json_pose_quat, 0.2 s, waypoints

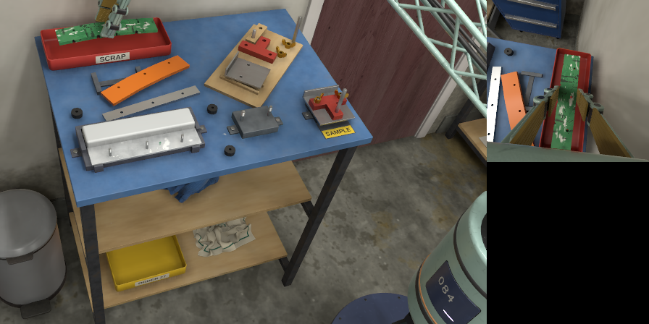R 669 -897 975, 35 -5 -94, 0 -100 5, 48. Camera 911 261 1869, -35 -54 -76, -91 37 15
{"arm": {"position": [0.669, -0.897, 0.975], "rotation": [0.025, 0.984, 0.005, 0.175], "gripper": 0.048}}

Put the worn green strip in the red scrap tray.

{"arm": {"position": [0.670, -0.902, 0.970], "rotation": [0.035, 0.983, 0.002, 0.180], "gripper": 0.042}}
